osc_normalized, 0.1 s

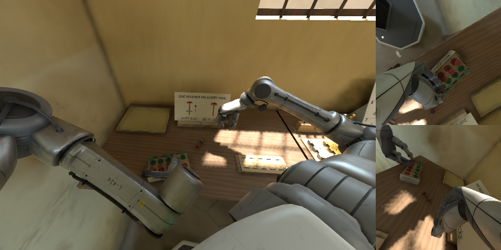R 419 -468 918, -8 8 -99, 72 70 0, 5, tips 17 36 122, 19 66 124, 7 47 80, -11 44 71. L 401 -182 917, 84 -49 -25, 18 -19 97, 3, tips 17 -38 134, 25 -59 135, 7 -56 135, -11 -47 60. Base. Head -34 43. Camera 122 -51 1386, 60 -41 -68, -57 -82 0

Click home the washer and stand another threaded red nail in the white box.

[0.000, 0.000, 0.000, 0.000, 0.000, 0.000, 0.90, 0.000, 0.000, 0.000, 0.000, 0.000, 0.000, 0.000, 0.000, 0.000, 0.000, 0.000, 0.000, -0.005, 0.002, -0.012, 0.000, 0.000, 0.000, 1.00, 0.000, -0.006, -0.001, 0.000, 0.000, 0.000, 0.000, 0.000, 0.000, 0.000, 0.000, 0.000, 0.000, 0.000, 0.000, 0.000, 0.000]
